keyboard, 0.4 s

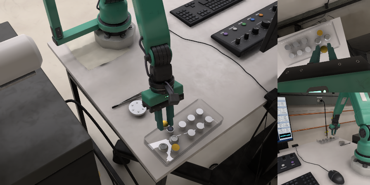R 82 705 472, 12 94 -33, -86 -7 -50, 24. Camera 781, 0 77 64, 100 -1 0

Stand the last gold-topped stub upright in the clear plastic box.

> a6 f9 s4 x8
